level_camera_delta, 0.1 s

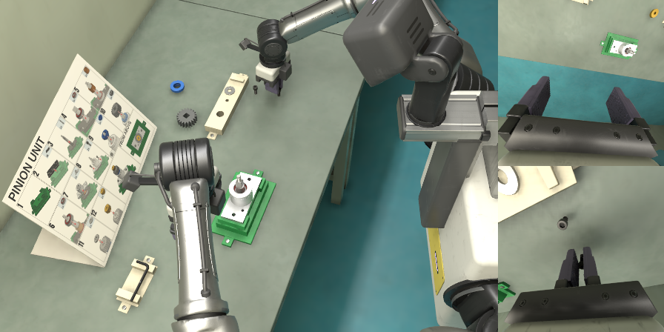R -12 1236 1093, 0 100 0, 53 0 85, 11. L -143 886 501, -4 100 8, 34 -6 94, 94. Base. Camera 1285, -5 83 56, 100 6 0

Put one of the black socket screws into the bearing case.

R491485467500504500489 L500500500 B500500500
